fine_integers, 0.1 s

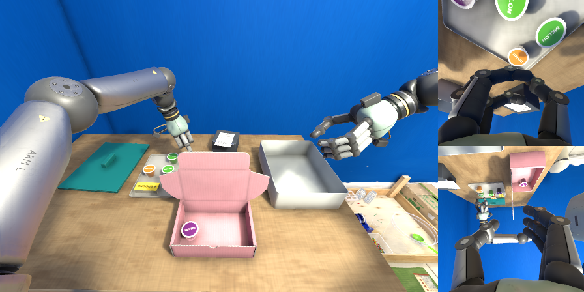R 550 -182 306, -13 81 -57, -99 -17 -1, 42, tips 0 -31 145, 23 29 147, 0 29 147, -23 29 147. L 716 248 113, 6 -26 -96, 80 59 -11, 59, tips 0 34 145, 23 18 116, 0 -43 146, -23 19 115. Base. Camera 143 14 556, 80 13 -59, 17 -99 0
54955,-18157,30583,-18024,15093,9250,4198,0,-3062,14484,2303,2905,14681,0,2906,14681,-2303,2906,14681,71593,24771,11284,13205,26431,-3107,5929,0,3429,14483,2303,1844,11590,0,-4270,14646,-2303,1878,11548,0,0,0

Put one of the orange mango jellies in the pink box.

54958,-18207,30582,-18022,15086,9253,4223,0,-3093,14473,2303,2919,14637,0,2919,14637,-2303,2920,14636,73373,24295,11423,12876,26307,-3186,5876,0,3422,14492,2303,1860,11567,0,-4280,14638,-2303,1890,11550,13,-2,-2
